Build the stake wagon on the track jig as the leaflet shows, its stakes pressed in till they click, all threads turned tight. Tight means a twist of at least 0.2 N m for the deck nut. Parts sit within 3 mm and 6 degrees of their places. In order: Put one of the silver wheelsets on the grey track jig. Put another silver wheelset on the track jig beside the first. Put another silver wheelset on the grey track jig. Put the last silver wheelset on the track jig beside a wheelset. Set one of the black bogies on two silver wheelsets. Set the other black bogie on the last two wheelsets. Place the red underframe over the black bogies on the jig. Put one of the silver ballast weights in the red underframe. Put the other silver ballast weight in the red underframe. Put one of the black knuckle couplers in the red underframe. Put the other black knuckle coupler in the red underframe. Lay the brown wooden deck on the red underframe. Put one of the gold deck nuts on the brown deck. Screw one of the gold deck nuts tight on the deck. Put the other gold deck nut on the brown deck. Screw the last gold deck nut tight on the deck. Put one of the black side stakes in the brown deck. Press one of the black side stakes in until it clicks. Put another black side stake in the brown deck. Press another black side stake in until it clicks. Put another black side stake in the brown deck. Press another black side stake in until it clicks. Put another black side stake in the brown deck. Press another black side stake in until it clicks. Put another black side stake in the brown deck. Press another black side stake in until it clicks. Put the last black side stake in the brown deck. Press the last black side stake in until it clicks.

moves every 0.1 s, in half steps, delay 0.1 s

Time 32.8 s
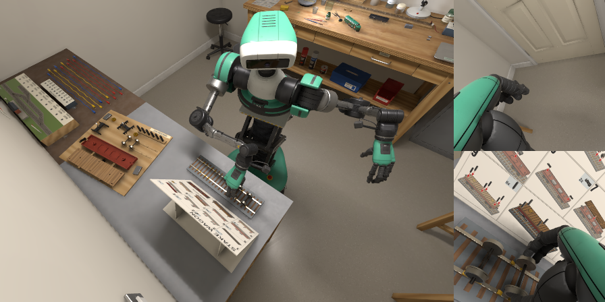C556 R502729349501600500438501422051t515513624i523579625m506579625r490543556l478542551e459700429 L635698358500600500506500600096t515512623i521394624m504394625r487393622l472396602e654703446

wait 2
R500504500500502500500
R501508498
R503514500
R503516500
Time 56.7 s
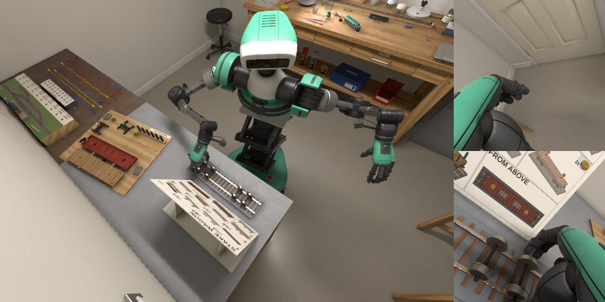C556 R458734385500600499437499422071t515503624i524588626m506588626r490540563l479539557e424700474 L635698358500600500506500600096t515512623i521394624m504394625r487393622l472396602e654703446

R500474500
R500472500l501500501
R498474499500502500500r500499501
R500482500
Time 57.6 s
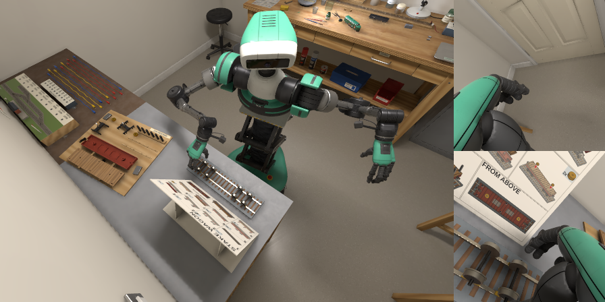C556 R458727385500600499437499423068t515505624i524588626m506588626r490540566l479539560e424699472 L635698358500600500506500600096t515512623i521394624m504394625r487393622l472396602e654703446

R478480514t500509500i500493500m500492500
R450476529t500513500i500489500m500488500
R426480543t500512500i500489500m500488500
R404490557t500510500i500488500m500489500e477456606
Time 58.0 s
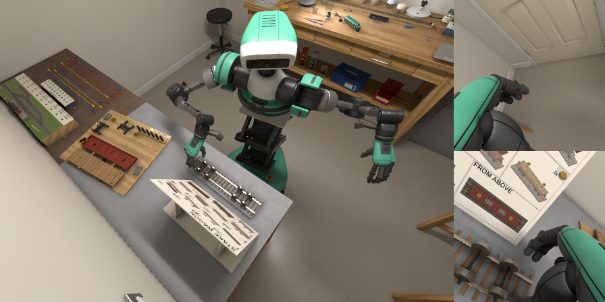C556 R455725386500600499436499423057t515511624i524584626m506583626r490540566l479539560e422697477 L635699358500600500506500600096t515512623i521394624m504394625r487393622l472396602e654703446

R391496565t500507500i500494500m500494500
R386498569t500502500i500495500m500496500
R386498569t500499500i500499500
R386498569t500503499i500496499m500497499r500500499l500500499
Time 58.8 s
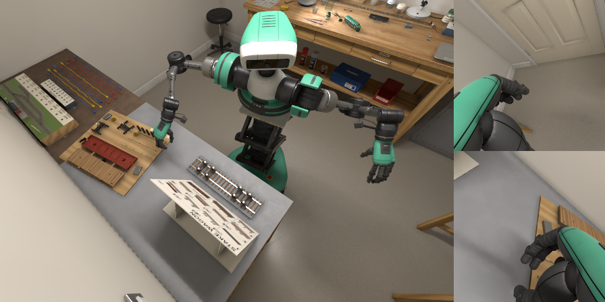C556 R410723413501600499436499423029t515524624i524568625m506568625r490541566l478539559e423675518 L635698358500600500506500600096t515512623i521394624m504394625r487393622l472396602e654703445

R386500569l501500500
R384500568r500499500
R384500568
R386500569
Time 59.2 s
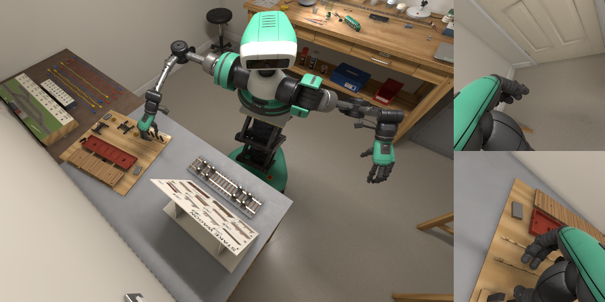C556 R387723426501600498436499423030t515524625i524569625m506569625r490541566l479539560e427667527 L635698358500600500506500600096t515512623i521394624m504394625r487393622l472396602e654703445

R386500569503502500500e500510503
R386500569
R385500566
R386500569
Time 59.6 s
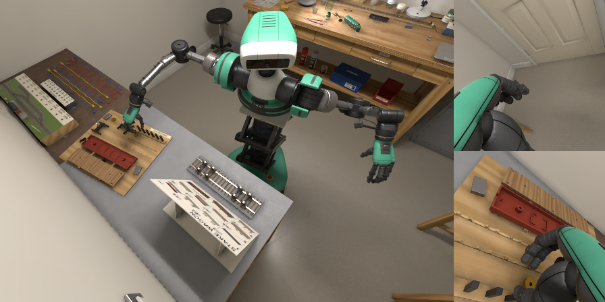C556 R364723439501600499436500423030t515524625i524569625m506569625r490540566l479539559e428668527 L635698358500600500506500600096t515512623i521394624m504394625r487393622l472396602e654703445

R388500566
R404498557
R425500545
R450498529
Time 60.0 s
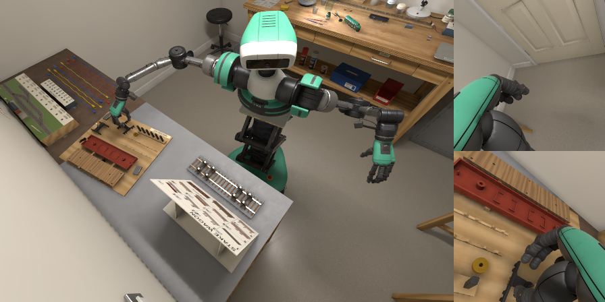C556 R342723452502600499436500423030t515524625i524569625m506569625r490540566l479539559e424673521 L635698358500600500506500600096t515512623i521394624m504394625r487393622l472396602e654703445

R473500518
hold
R497500500500500500500
R500500500
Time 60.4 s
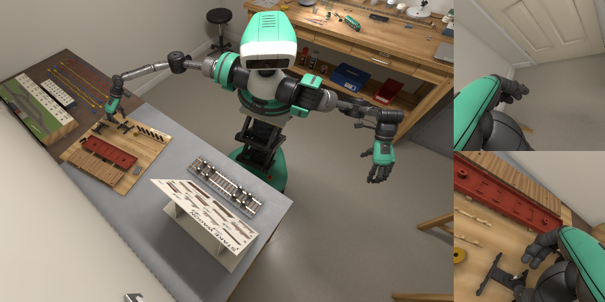C556 R335723456501600499436500423030t515524625i524569625m506569625r490540566l479539559e422676516 L635698358500600500506500600096t515512623i521394624m504394625r487393622l472396602e654703445

hold
hold
R501508498
R500520497499502502500
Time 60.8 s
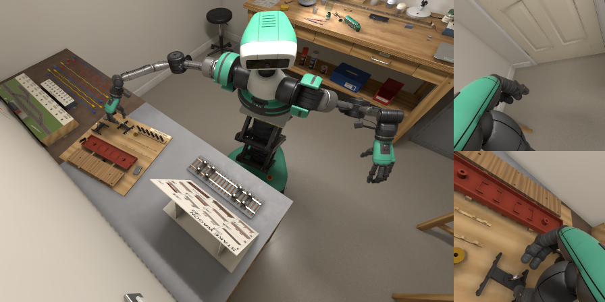C556 R335723456501600499436500423030t515524625i524569625m506569625r490540566l479539559e422676516 L635698358500600500506500600096t515512623i521394624m504394625r487393622l472396602e654703445

R500538497
R500550497
R501554498
R500548500
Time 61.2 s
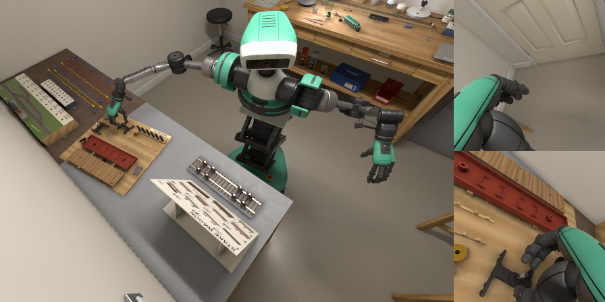C556 R335730456501600498435499424030t515524625i524569625m506569625r490540566l479539559e422677516 L635698358500600500506500600096t515512623i521394624m504394625r487393622l472396602e654703445

R500532500
R500518500
R500508500
hold
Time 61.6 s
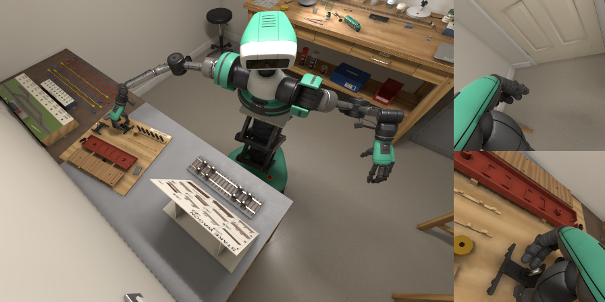C556 R335737456501600498435499424030t515524625i524569625m506569625r490540566l479539559e422678516 L635698358500600500506500600096t515512623i521394624m504394625r487393622l472396602e654703445

hold
hold
Rt500507499i500496500m500496500
hold
Ri500496500m500496500
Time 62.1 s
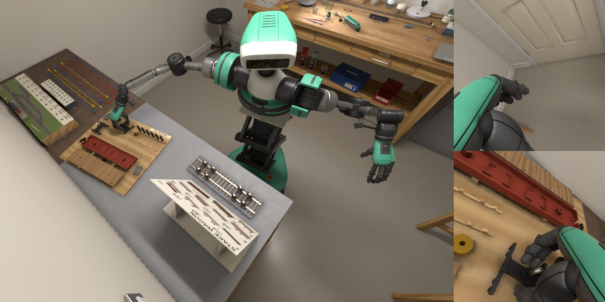C556 R335737456501600498435499424025t515527624i524567625m506567625r490540566l479539559e422678515 L635698358500600500506500600096t515512623i521394624m504394625r487393622l472396602e654703445

Rt500504500i500496500m500496500
Ri500496500m500496500
Rt500503500i500495500m500496500
Rt500499500i500495500m500501500
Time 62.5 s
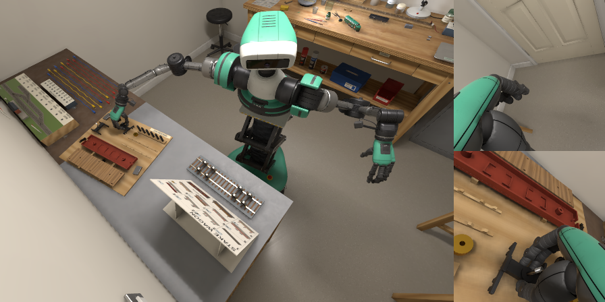C556 R335737456501600498435499424016t515531624i524563625m506563625r490540566l479539559e422678515 L635698358500600500506500600096t515512623i521394624m504394625r487393622l472396602e654703445

Rt500504498i500499499m500499499
Rt501512496i499497498m500496498r500501498l500501498
Rt502518494i499495497m500492497r500500497l500500497
R500490500i499493498r500500497l501500497
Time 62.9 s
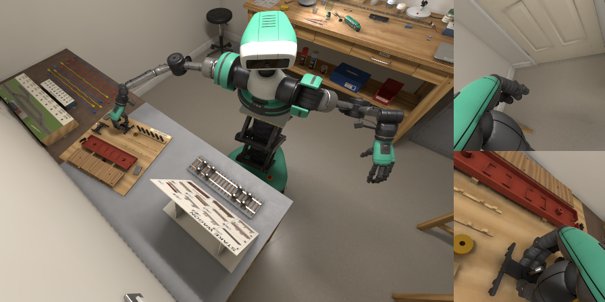C556 R335737456501600498435499424014t515533623i524562625m506562625r490540565l479539558e422678515 L635698358500600500506500600096t515512623i521394624m504394625r487393622l472396602e654703445

R500474500t501515496m499492497r500500497l501500498
R501448498t501514496r500500497l501501498
R501420498i498492498r500500497l500500498
R518412488500494500500r500500497l500500498
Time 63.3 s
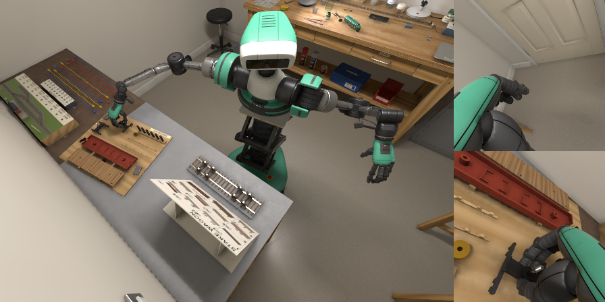C556 R335733455501600498435499424013t515534624i524562625m506562625r490540562l479540555e422677516 L635698358500600500506500600096t515512623i521394624m504394625r487393622l472396602e654703445

R549428468500486500500
R581458447500478500500r500501497l500501498
R602482435500474500500
R612496427501470498500
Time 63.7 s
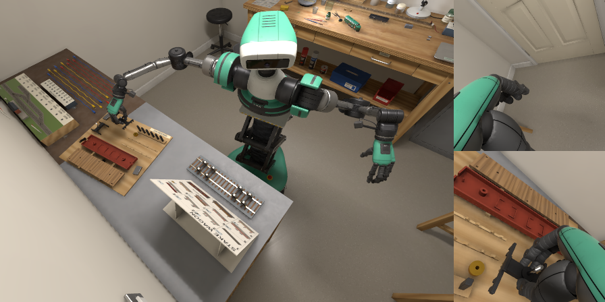C556 R346718448500600498444499417013t515534624i523562625m506562625r490541558l479540553e424673521 L635698358500600500506500600096t515512623i521394624m504394625r487393622l472396602e654703445

R617500423501470498500r500501499l500501499
R616500422500470497500
R617502423498468499500
R617502423498468499500r499501499
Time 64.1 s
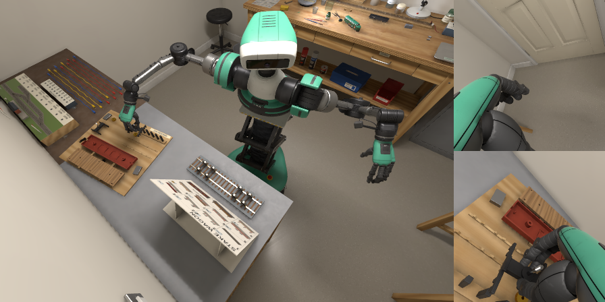C556 R368718434500600499461499408013t515534624i523562625m506562625r490542557l478541551e426669525 L635698358500600500506500600096t515512623i521394624m504394625r487393622l472396602e654703445

R617500423500470497500
R617500423500470497500
R614500424498468499500
R614500424498468499500
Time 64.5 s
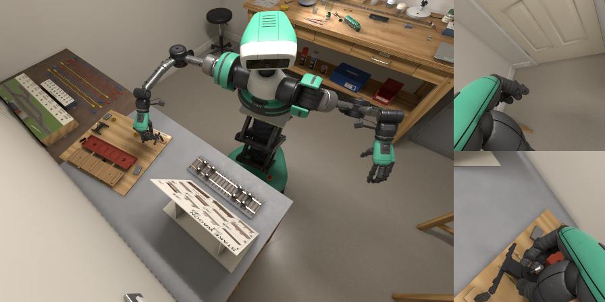C556 R392718419501600499482499402013t515534624i523562625m506562625r490542556l478541551e425671523 L635698358500600500506500600096t515512623i521394624m504394625r487393622l472396602e654703445

R614500424500470500500
R616500425501470498500e479538443
R616500425500470497500
R614498424498470499500
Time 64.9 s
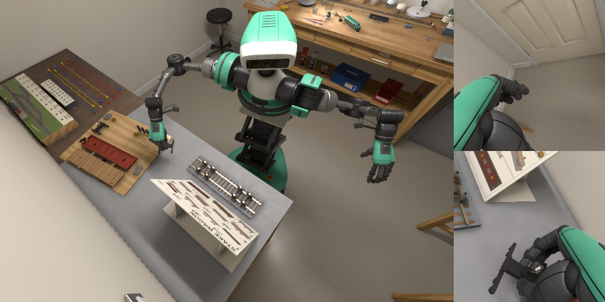C556 R415718404501600500503500400013t515534624i523562625m506562625r489542556l478541551e421678514 L635698358500600500506500600096t515512623i521394624m504394625r487393622l472396602e654703445

R616500425500470500500
R616498425500470500500
R615498427498470499500
R613500426498470499500e505528399
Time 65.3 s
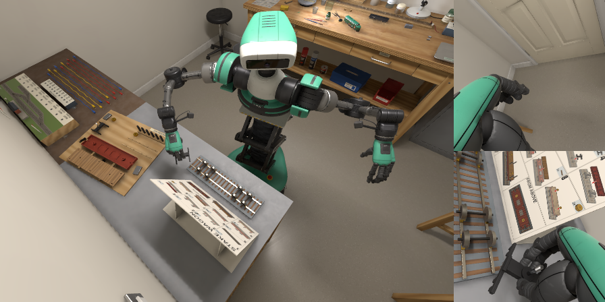C556 R438718389501600500524500403013t515534624i523562625m506562625r489542556l478541551e418686497 L635698358500600500506500600096t515512623i521394624m504394625r487393622l472396602e654703445

R613500426498470499500
R614498424499470502500
R616500425500470500500
R616498425498470499500
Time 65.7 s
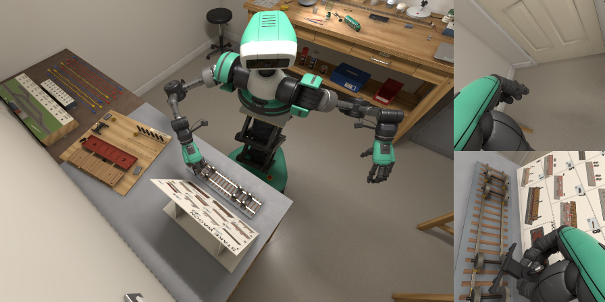C556 R461718375501600500544500410013t515534624i523562625m506562625r489542556l478541551e421692475 L635698358500600500506500600096t515512623i521394624m504394625r487393622l472396602e654703446

R615500427498470499500t500514496i499492497r500501500
R615498427497470500500e555498394
R615498427499470502500e563490396
R614498424497470500500e573488400
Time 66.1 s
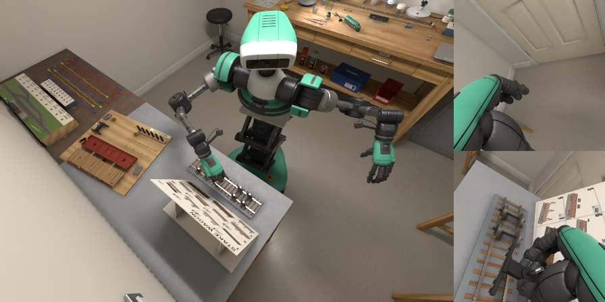C556 R484718360501600500562500421013t515533624i523561625m506562625r490543556l478541551e430694453 L635699358500600500506500600096t515512623i521394624m504394625r487393622l472396602e654703446

R614500424498470499500
R596508436498474499500
R566526458498482499500
R532534479497492500500
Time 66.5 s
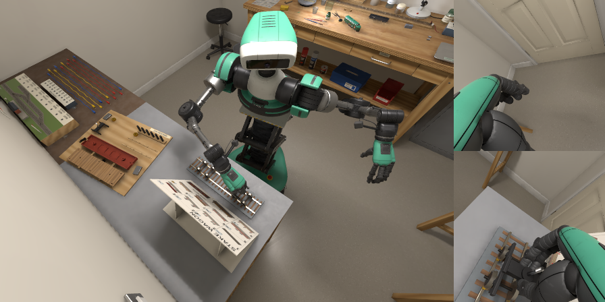C556 R505719346501600501576500435013t514533624i523561625m506562625r490543556l478541551e446691434 L635699358500600500506500600096t515512623i521394624m504394625r487393622l472396602e654703445

R510530492
R501518498
hold
hold
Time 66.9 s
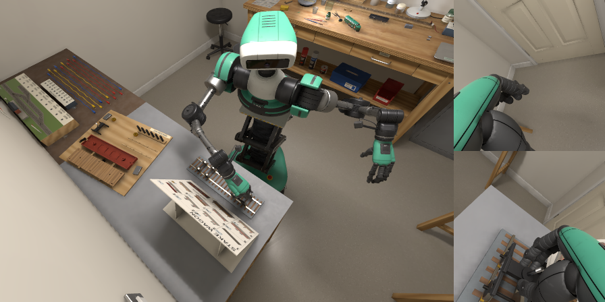C556 R508724345501600500577499436013t514533624i523561625m506562625r490543556l478541551e451693431 L635698358500600500506500600096t515512623i521394624m504394625r487393622l472396602e654703445

hold
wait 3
R499506502
R499514502500502497500
R500520503500504497500
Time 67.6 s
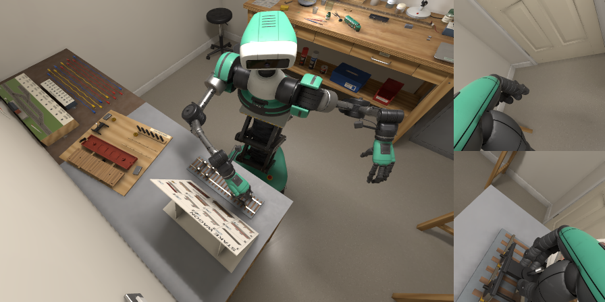C556 R508725345501600500577499436013t514533624i523561625m506562625r490543556l478541551e450694432 L635699358500600500506500600096t515512623i521394624m504394625r487393622l472396602e654703445

R500522503498504496500
R500524503
R500526500
R502520501
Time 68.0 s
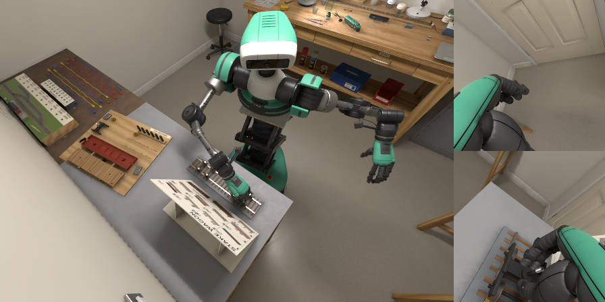C556 R508729345503600498576497435013t514533624i523561625m506562625r490543556l478541551e450697433 L635699358500600500506500600096t515512623i521394624m504394625r487393622l472396602e654703445

R500512500
hold
R500500500500502500500
hold
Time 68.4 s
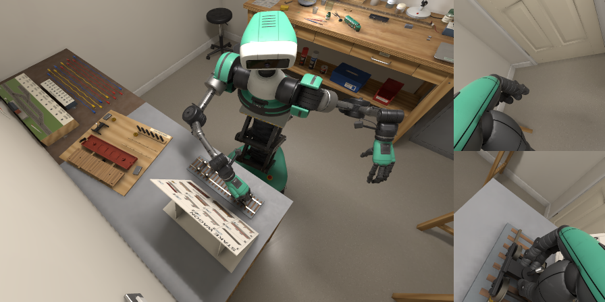C556 R508732345503600499576497435013t515533624i523561625m506562625r490543556l478541551e450698434 L635699358500600500506500600096t515512623i521394624m504394625r487393622l472396602e654703445

hold
Rt501511497i500495499m500494498
Rt500504499i500498499m500498499
Rt500499500i500501500m500501500
Rt500499500m500501500
Rt500498500i500502500m500502500
Rt500498500i500502500m500502500
